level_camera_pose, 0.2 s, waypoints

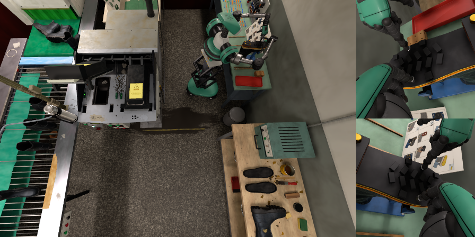R 1021 1373 1266, -6 98 -20, 33 21 92, 72, tips 15 -13 123, 13 106 123, 6 44 74, -10 40 66, -21 39 60. L 1021 1373 1448, -5 98 19, -34 -20 92, 71, tips 15 12 123, 14 -105 124, 6 -44 75, -10 -41 66, -21 -39 60. Base. Camera 2448, 1 96 27, 100 -1 0
R755843566494598480533521592072t500500500i500500500m500500500r500500500l500500500 L755843612495598519466480592071t500500500i500500500m500500500r500500500l500500500 B500500500

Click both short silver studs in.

R756846566492597477532524591072t500501500i505499500l500500499 L756848612491597523466476591071t500499500i503499500l500501500
